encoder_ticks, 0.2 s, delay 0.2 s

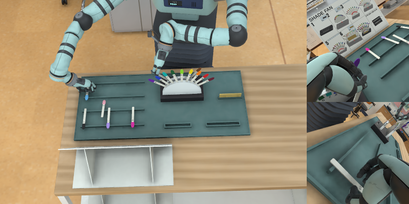R joints 59 61 -45 49 150 -113 -68, 532 -405 18, 0 0 -100, -18 98 0, 10, tips 14 23 91, 15 56 92, 6 36 63. L joints 98 30 -78 111 78 -98 147, 461 -88 139, 3 -31 -95, -100 -8 0, 0, tips 13 -34 103, 17 -46 103, 3 -45 102. Torso joints 214. Base. Camera 1625 192 1605, -56 -14 -82, -17 98 -6
2721,2738,1532,2600,3749,764,1271,10,14,23,91,15,56,92,6,36,63,3159,2388,1158,3314,2941,935,3718,0,13,-34,103,17,-46,103,3,-45,102,214,0,0,2048

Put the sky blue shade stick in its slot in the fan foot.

2720,2734,1532,2594,3745,766,1266,11,14,23,91,15,56,92,6,36,62,3149,2395,1154,3321,2929,938,3718,0,14,-38,102,17,-43,102,4,-44,101,214,0,0,2048
